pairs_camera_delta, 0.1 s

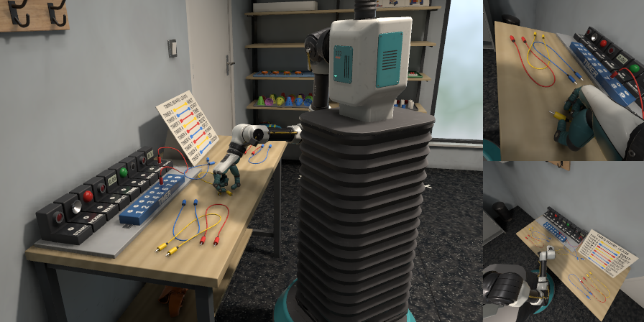R -47 112 1394, 15 98 13, -87 19 -46, 11, tips 17 29 106, 17 66 108, 6 43 74, -10 40 66, -21 39 60. Base. Camera 1307, -3 -94 -34

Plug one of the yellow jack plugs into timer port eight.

position x=+1 y=+11 z=+4 rotation rx=-0.1 ry=+0.0 rz=+0.1 thumb thumb_x=+0 thumb_y=+0 thumb_z=+0 index index_x=+0 index_y=+0 index_z=+0 middle middle_x=+0 middle_y=+1 middle_z=-1 ring ring_x=+0 ring_y=+0 ring_z=+0 little little_x=+1 little_y=+0 little_z=-1 | base forward=+0 left=+0 turn_left=+0.0
